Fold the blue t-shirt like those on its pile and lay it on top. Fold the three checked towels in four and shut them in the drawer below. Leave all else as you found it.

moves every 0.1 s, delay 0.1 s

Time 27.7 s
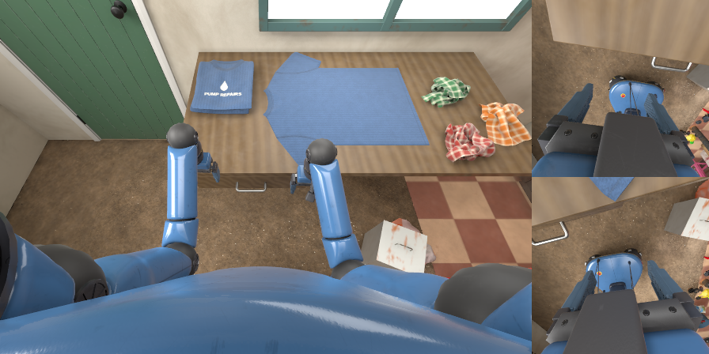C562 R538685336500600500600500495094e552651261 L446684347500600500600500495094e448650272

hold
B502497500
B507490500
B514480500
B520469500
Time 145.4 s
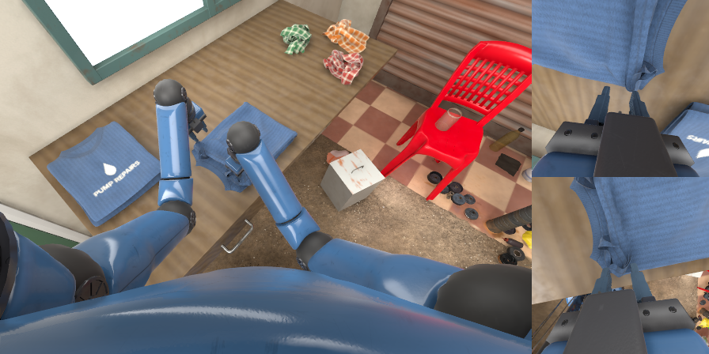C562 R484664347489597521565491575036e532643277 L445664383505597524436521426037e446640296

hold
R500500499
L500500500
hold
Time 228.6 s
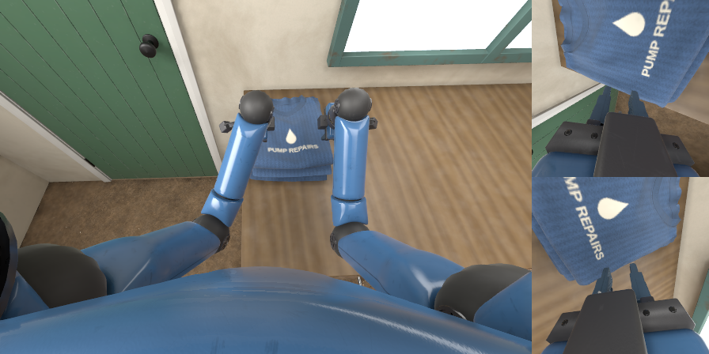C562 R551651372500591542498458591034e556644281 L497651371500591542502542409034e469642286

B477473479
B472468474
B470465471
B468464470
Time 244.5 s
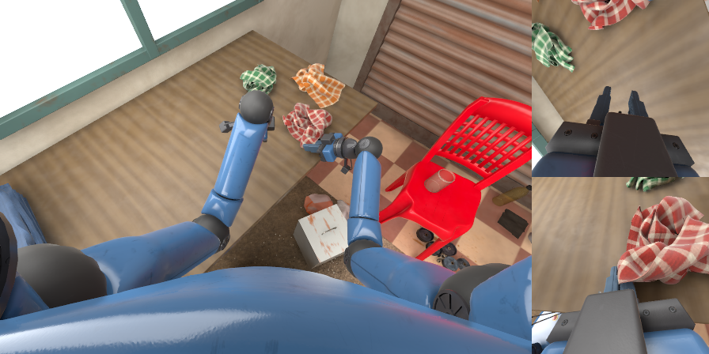C562 R539677378433557547557500582006e562648272 L496650371499591542502542409034e467642287

R500485500e500484500 L500485499e500485499
R500480500e500481500 L500481499e500481500
R500476500e500479500 L500476500e501479501
R500474500e500479500 L500474500e501478503
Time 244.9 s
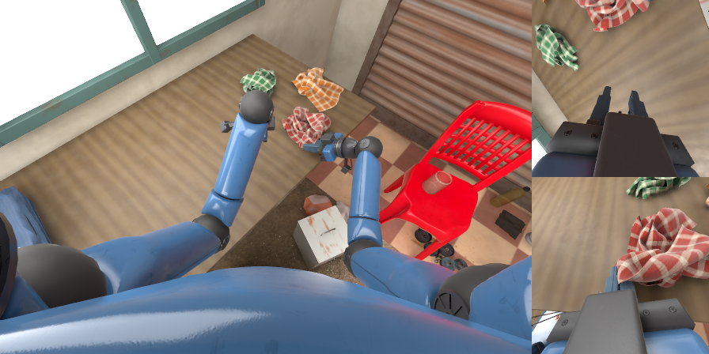C562 R539677378433557547557500582006e562647272 L496650371499591542502542409034e467641287

R500477500e500480500 L500477500e501479501
R500479500e500480499 L500479500e500480500
R500480499e500480499 L500480500e500480500
R500479499e500480499 L500479500e500480500
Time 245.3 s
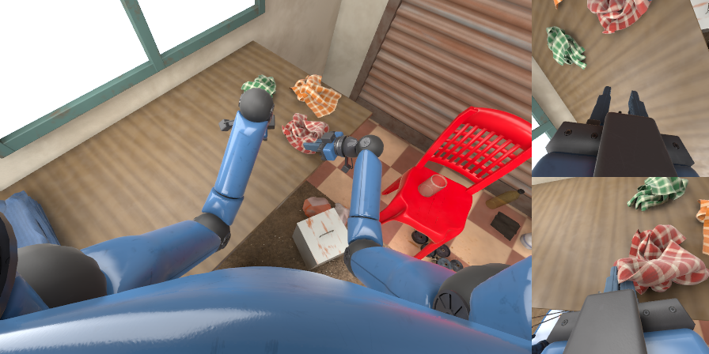C562 R539676378433557547557500582006e562647272 L496649371499591542502542409034e467641288

R500480500e500480499 L500480499e500480499
R499480500e500480500 L500480499e500480500
R499480500e500480500 L500480500e500480500
R500479500e500480500 L500479500e500480500
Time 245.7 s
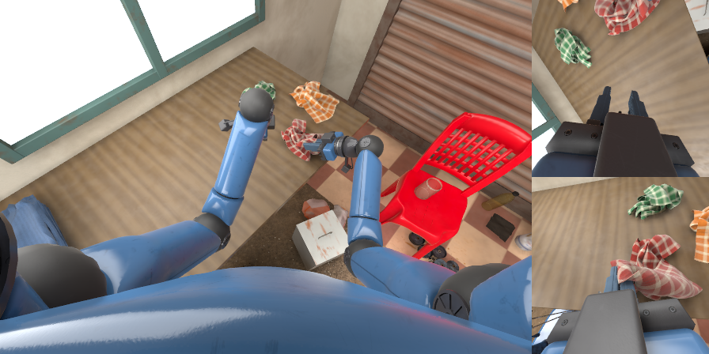C562 R539675378433557547557500582006e562647272 L496649371499591542502542409034e467641288

R500480500e500480499 L499480500e500480500
R500480500e500480499 L500480500e500480500
R500480499e500480499 L500480500e500480500
R500479500e500480499 L500479500e500480500
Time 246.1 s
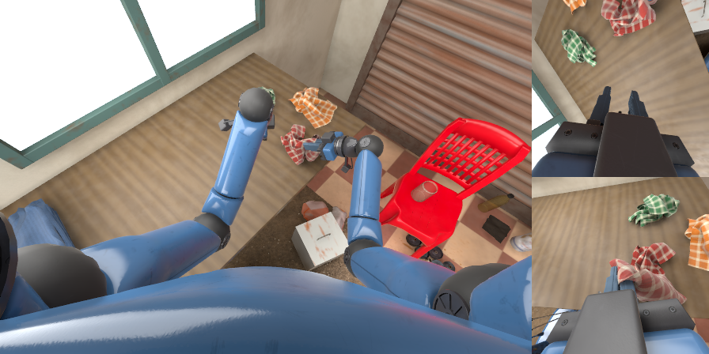C562 R539676378433557547557500582006e562647272 L496649371499591542502542409034e467641288

R500480500e500480500 L500480499e500480500
R500480500e500480500 L500480499e500480500
R500480500e500480499 L500480500e500480500
R500480500e500480499 L500480500e500480500
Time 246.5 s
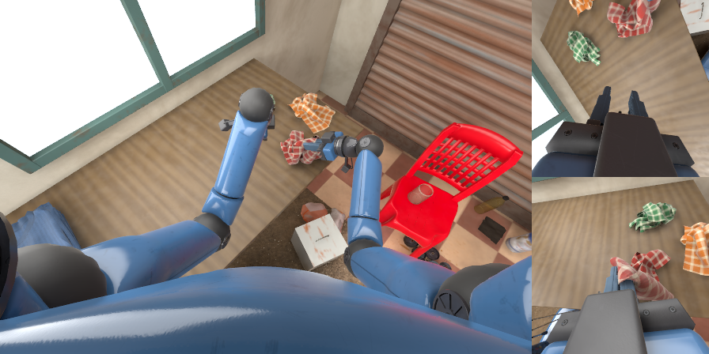C562 R539675378433557547557500582006e562647272 L496649371499591542502542409034e467641288

R500480499e500480499 L500480500e500480500
R500481499e500480499 L500481500e499480499
R500484500e500480499 L500485500e499481497
R500489500e500484500 L499490499e498486497
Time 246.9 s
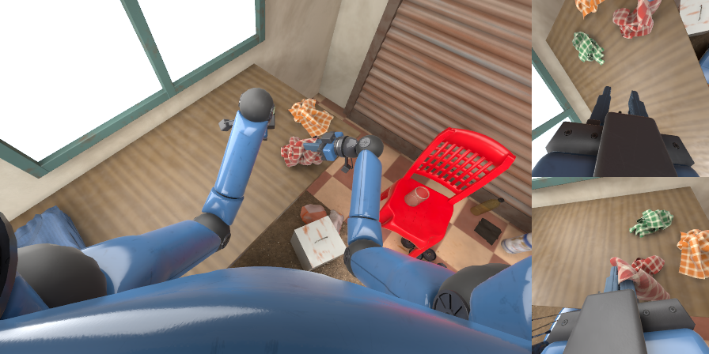C562 R539676378433557547557500582006e562647272 L496649371499591542502542409034e467641287

R500495500e500493499 L499495499
hold
hold
hold
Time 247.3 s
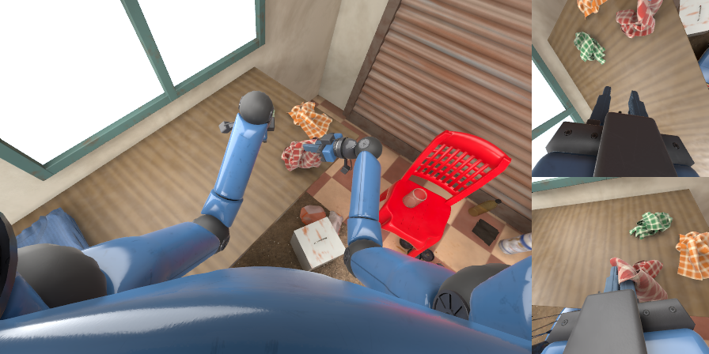C562 R539677378433557547557500582006e562648272 L496651371499591542502542409034e467642287

hold
hold
hold
hold
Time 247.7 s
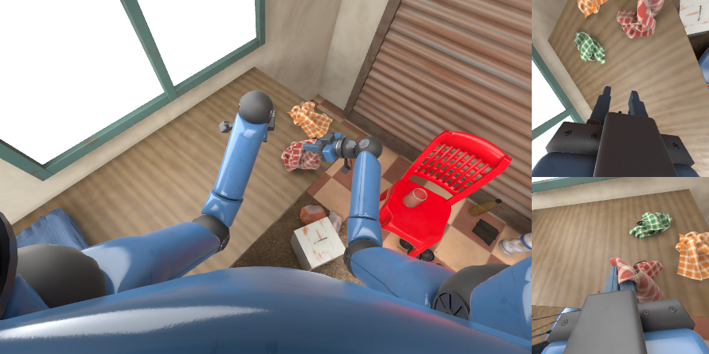C562 R539677378433557547557500582006e562648272 L496650371499591542502542409034e467642287

hold
hold
hold
hold
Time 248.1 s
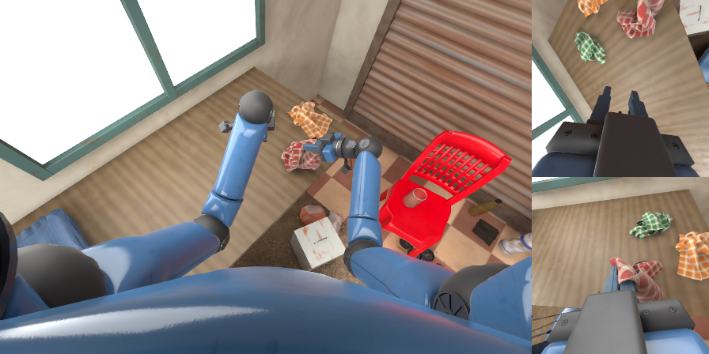C562 R539677378433557547557500582006e562648272 L496650371499591542502542409034e467642287

hold
hold
hold
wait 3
R499492501 L490500496501500496500
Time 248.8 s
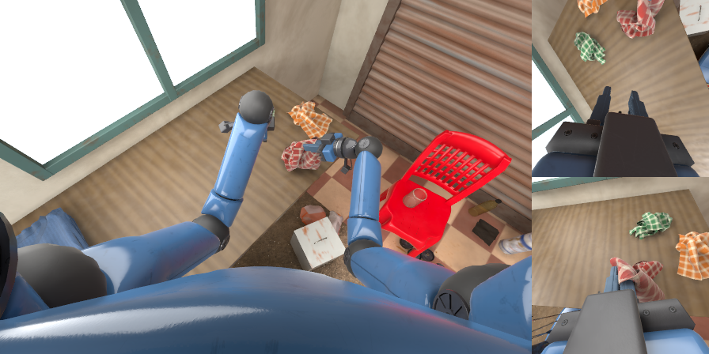C562 R539677378433557547557500582006e562648272 L496650371499591542502542409034e467642287

R497484502501500500500 L479501492502499493503
R496479501 L472502489503499491500
R495477501501501500500 L468503488503499489506
R495475501 L466504488503499488500
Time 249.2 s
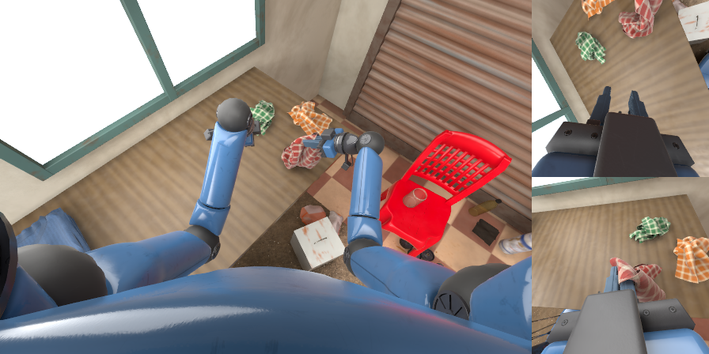C562 R537669379433557548558499581006e561648273 L485651367511588546509545411035e458647279

R494473501502500501500 L465504487503499487508
R494471500 L465505487504499486500
R494470500501500500500 L466506488504498485503
R493469499502501500500 L469507489504498484500
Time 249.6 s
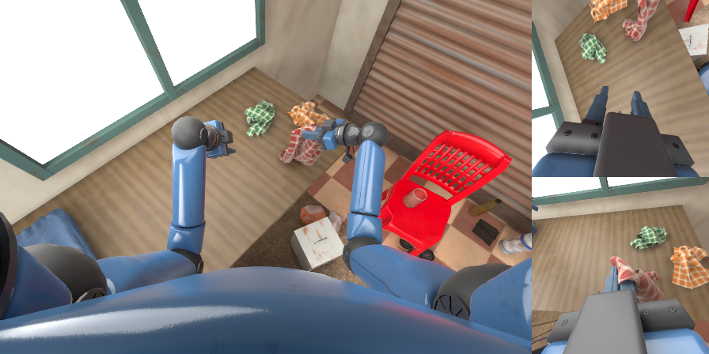C562 R535657379433556549558498581006e561647274 L470654361528581551521546414046e449651266

R492468497 L472507489504498484500
R492468495502500501500 L478508491503498484500
R492467495 L483510493501498484503
R493467495502500501500 L486512494499499484500
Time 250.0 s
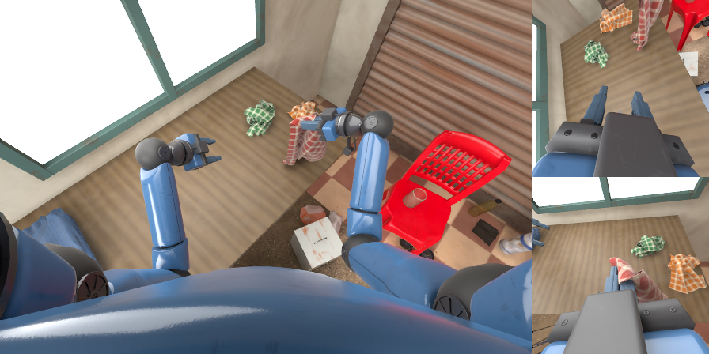C562 R531643377433554551559496581006e560647276 L459657358546570555535543417049e447653256

R493467495502501500500 L488514495498499485500
R492468493502501500500 L489514496497499485500
R490468490503501501500 L490515495496499485503
R489469489503501501500 L491516495497499486500
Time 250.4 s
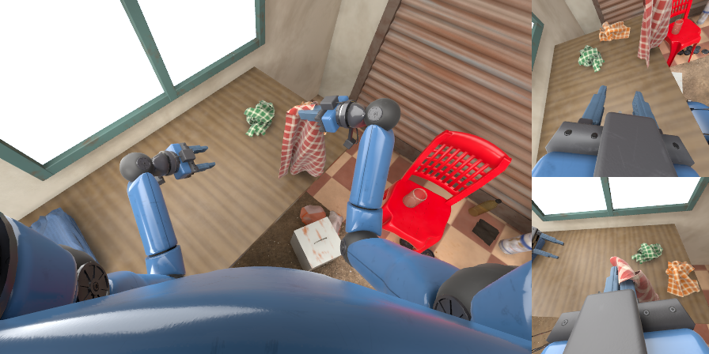C562 R528628374434551555560493579006e559646278 L454664355560560553544530415052e446653253

R489470488502501500500 L492517496497499487500
R490472487502500500500 L493517496497499487500
R490474487503500500500 L495517497497499487503
R490476487503501500500 L497517498497499488500
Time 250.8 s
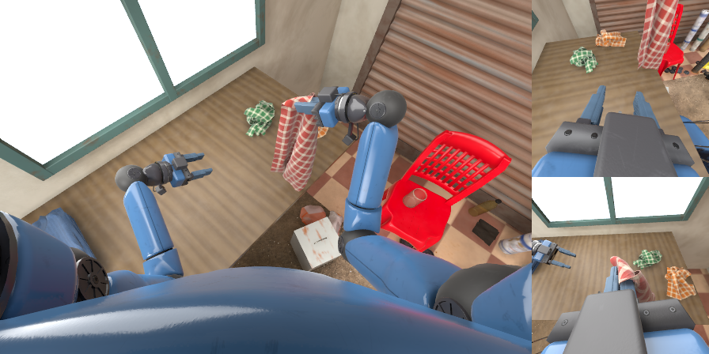C562 R523616368434549557561490579006e558645280 L451671354571548551551516415055e446653253

R490478487 L497516498497499489500
R490480487501500501500 L498515499498500490500
R491481487502500500500 L499514499498500491500
R493483489502501500500 L499513499498499492500
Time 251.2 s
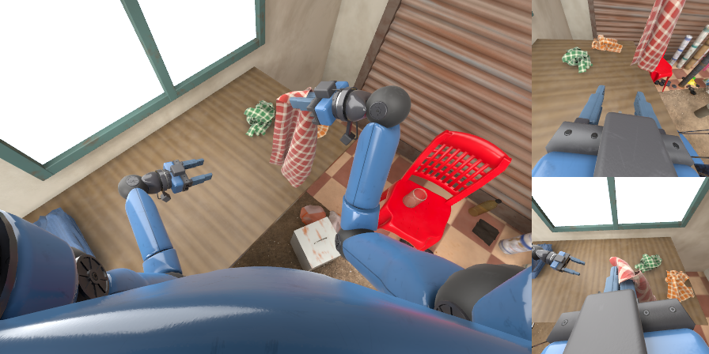C562 R519607363435548559562488578006e556644282 L450678354578538550553505415055e445653255

R494487491 L500511499499499494500
R496492494 L500506500499500496500
R499497498
hold
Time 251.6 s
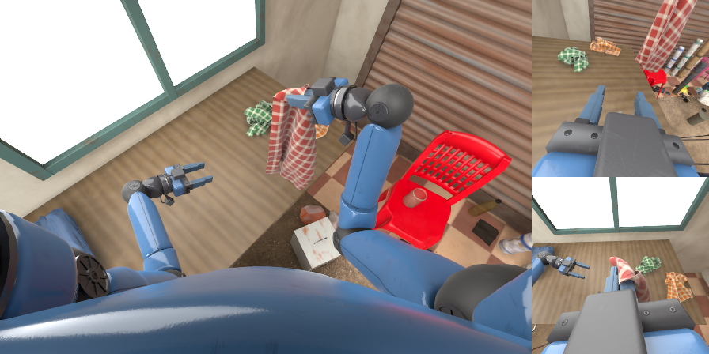C562 R517603360435547560563488577006e555644283 L450681353580534550553500415055e444652256

hold
hold
R500500499501500500500
hold
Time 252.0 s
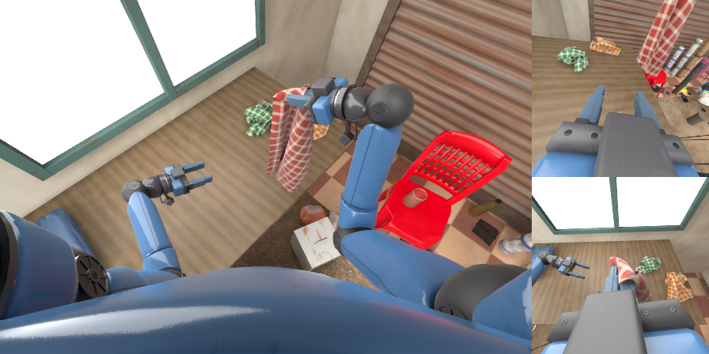C562 R517604360435547560563488577006e555644283 L450681353580534550553500415055e444652256

hold
hold
hold
hold
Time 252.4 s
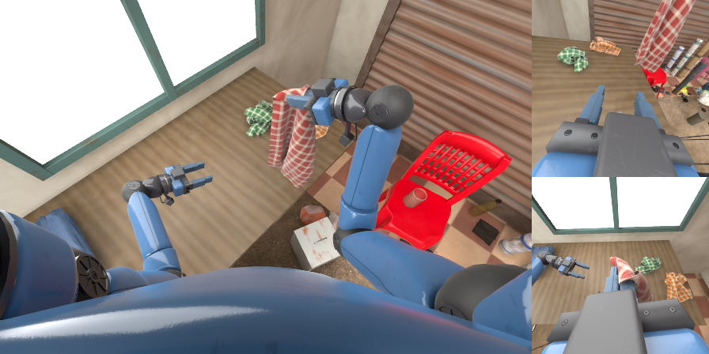C562 R517604360435547560563488577006e555644283 L450681353580534550553500415055e444652256

hold
hold
hold
hold
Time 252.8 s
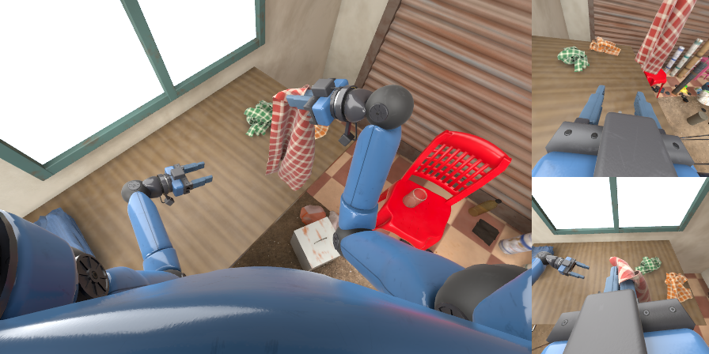C562 R517604360435547560563488577006e555644283 L450681353580534550553500415055e444652256

hold
hold
hold
hold
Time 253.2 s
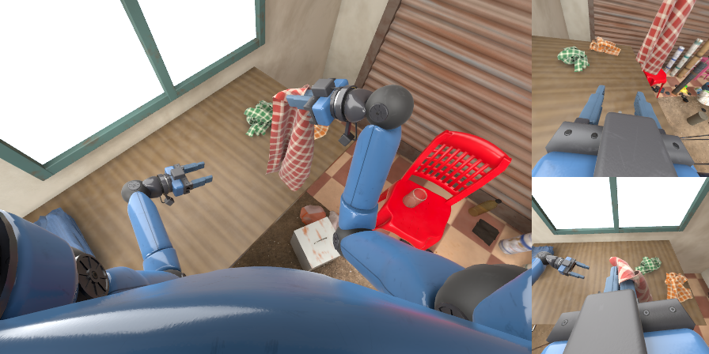C562 R517604360435547560563488577006e555644283 L450681353580534550553500415055e444652256

hold
hold
hold
hold
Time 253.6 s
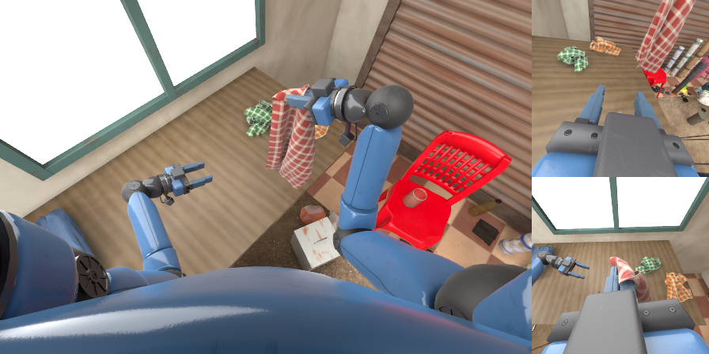C562 R517604360435547560563488577006e555644283 L450681353580534550553500415055e444652256

hold
hold
hold
hold
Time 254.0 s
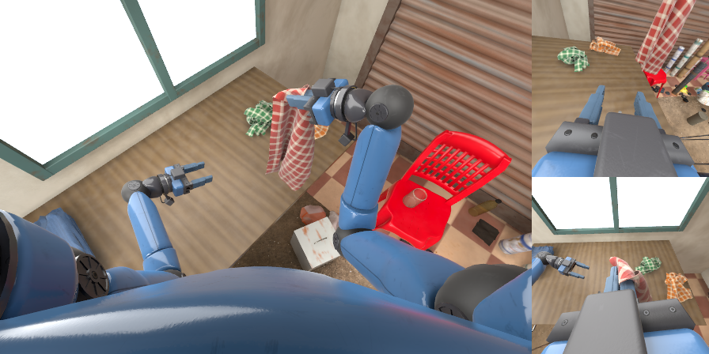C562 R517604360435547560563488577006e555644283 L450681353580534550553500415055e444652256

hold
hold
hold
hold
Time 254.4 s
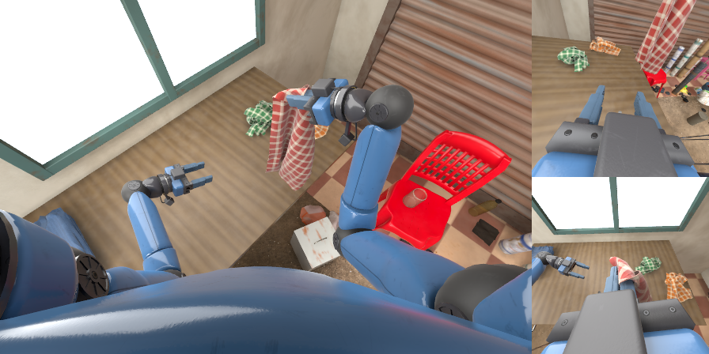C562 R517604360435547560563488577006e555644283 L450681353580534550553500415055e444652256

hold
hold
hold
R499499498500497501500 L502501499500502500500
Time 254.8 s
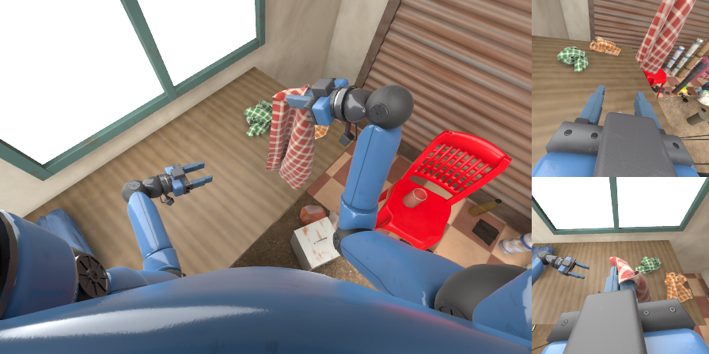C562 R517604360435547560563488577006e555644283 L450681353580534550553500415055e444652256

R497498496500494501500 L504502498500505500500
R496498496500493501500 L506503498500508500500
R496498495500492502500 L506503499500509500500
R495498493500491503500 L507503498500510500500
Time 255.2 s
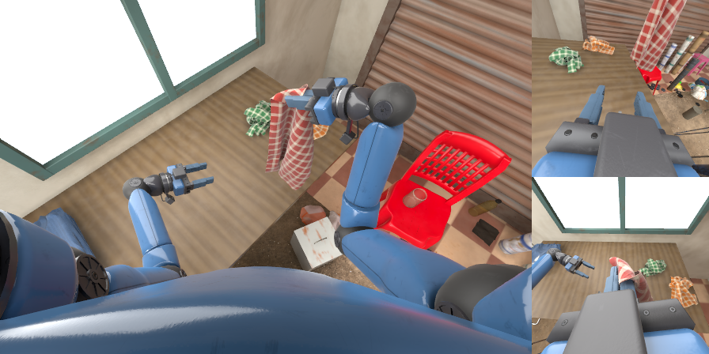C562 R516603358428545553555489583006e557644284 L452683353584534541544500410055e442652260

R495497492500489503500 L507504497500510499497
R495497492500488503500 L507504497500511499500
R494497492500488503500 L508504497500512500500
R493497491500488503500 L508504497500513500500
